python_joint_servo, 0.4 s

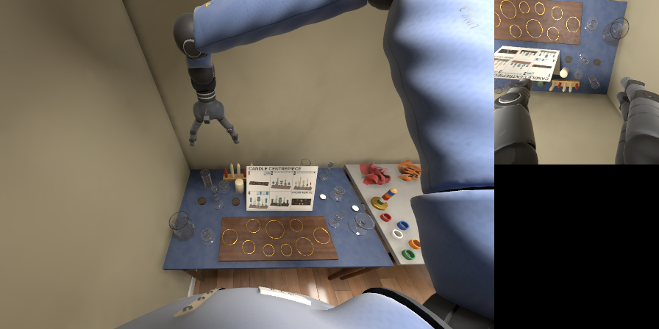R joints 117 8 -108 102 -71 23 94, 682 128 547, 0 0 -100, 0 100 0, 152, tips 0 -91 177, 15 90 178, -15 90 178. Torso joints 910. Base. Camera 138 -4 985, 68 -1 -74, -1 -100 0
arm.servo_j([2.034, 0.144, -1.883, 1.786, -1.236, 0.394, 1.638])
arm.gripper.move(0.152)
arm.move_thumb(0.000, -0.091, 0.177)
arm.move_index(0.015, 0.090, 0.178)
arm.move_middle(-0.015, 0.090, 0.178)
torso.move(0.910)
base.move(0.000, 0.000, 0.000)

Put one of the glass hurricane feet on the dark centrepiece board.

arm.servo_j([1.989, 0.126, -1.930, 1.795, -1.183, 0.336, 1.634])
arm.gripper.move(0.125)
arm.move_thumb(0.000, -0.074, 0.176)
arm.move_index(0.015, 0.070, 0.178)
arm.move_middle(-0.015, 0.070, 0.178)
